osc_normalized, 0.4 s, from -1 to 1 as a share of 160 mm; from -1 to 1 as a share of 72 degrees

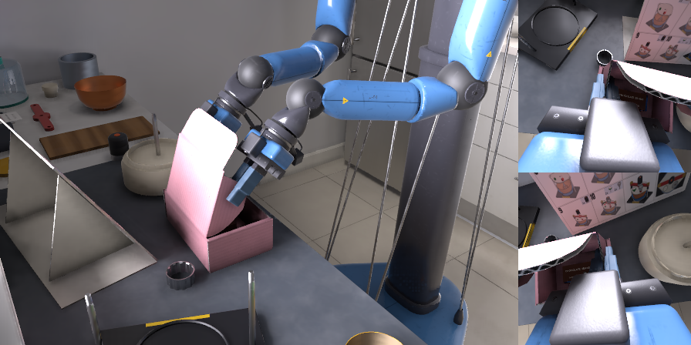R 584 -93 945, 73 -3 -69, -5 -100 -1, 7. L 589 99 946, 72 1 -69, 2 -100 1, 7. Base. Camera 959 777 1421, -47 -74 -48, -84 54 -1

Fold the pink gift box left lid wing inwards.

[-0.102, -0.001, -0.100, 0.000, -0.200, -0.006, 1.00, -0.104, 0.001, -0.106, -0.001, -0.194, 0.007, 0.99, 0.000, 0.000, 0.000]
